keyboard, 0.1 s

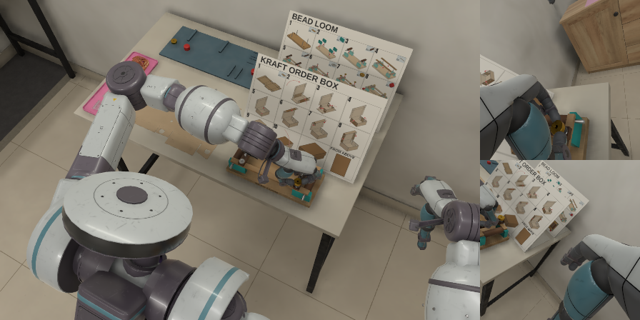R 403 1026 461, -1 100 0, 14 0 99, 119, tips 21 -14 152, 30 130 154, 6 130 155. L 122 1178 648, 1 100 1, -99 1 -11, 9, tips 25 -37 133, 26 -76 135, 9 -56 78. Base. Camera 2068, -4 85 53, 100 5 0

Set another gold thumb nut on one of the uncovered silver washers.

L> f3 x9 index 1 2 -1
